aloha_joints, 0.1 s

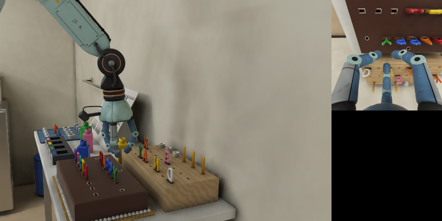R joints 11 17 118 5 36 -76, 431 -74 161, 9 2 -100, 49 87 6, 26, tips 0 -21 147, 18 10 146, -19 11 147. Torso joints 315. Base. Camera 175 -924 433, 42 89 -17, 91 -42 2
[0.192, 0.293, 2.056, 0.092, 0.635, -1.319, 0.18, 0.000, -0.021, 0.147, 0.018, 0.010, 0.146, -0.019, 0.011, 0.147, 0.315, 0.000, 0.000, 0.000]

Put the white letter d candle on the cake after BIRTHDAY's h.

[0.226, 0.403, 1.864, 0.065, 0.748, -1.328, 0.19, 0.000, -0.021, 0.146, 0.017, 0.010, 0.146, -0.019, 0.011, 0.147, 0.315, 0.000, 0.000, 0.000]
